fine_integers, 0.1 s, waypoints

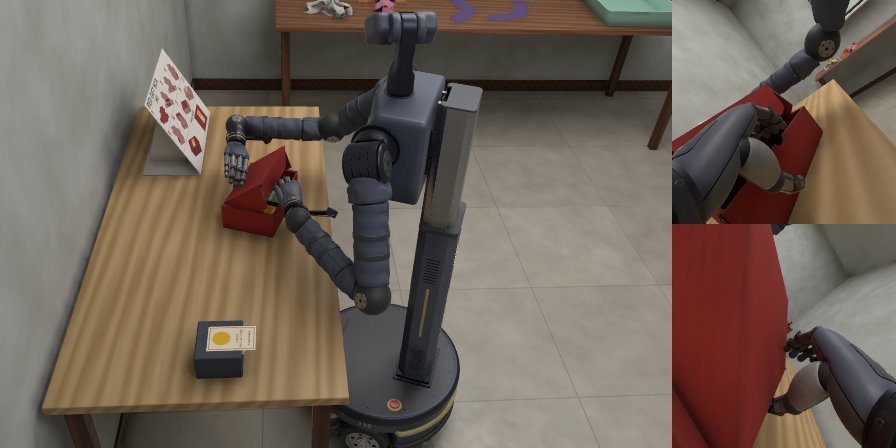R 517 11 878, -9 67 -74, -48 62 62, 74, tips 16 4 125, 19 95 125, 4 91 125, -12 92 122, -28 94 108. L 342 7 856, 32 -56 -77, -37 67 -64, 75, tips 15 -2 124, 21 -91 125, 4 -92 126, -12 -92 122, -29 -95 107. Base. Camera -214 1536 2069, 20 -75 -62, -96 -29 4
51725,1067,87818,-7522,27399,10952,7389,1553,396,12512,1870,9475,12525,357,9096,12523,-1225,9198,12154,-2789,9351,10767,34242,660,85579,-7072,27064,-9824,7466,1501,-212,12427,2068,-9135,12523,367,-9222,12563,-1231,-9235,12184,-2918,-9482,10730,0,0,0

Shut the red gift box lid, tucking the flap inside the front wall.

51463,826,86700,-7842,27287,10841,4656,1553,2496,12412,2070,8175,12625,458,8496,12523,-1250,9162,12181,-2781,9363,10771,33710,601,84766,-7041,27067,-9893,7428,1456,-189,12441,2064,-9043,12575,413,-9140,12472,-1264,-9181,12213,-3060,-9445,10716,-11,1,-5
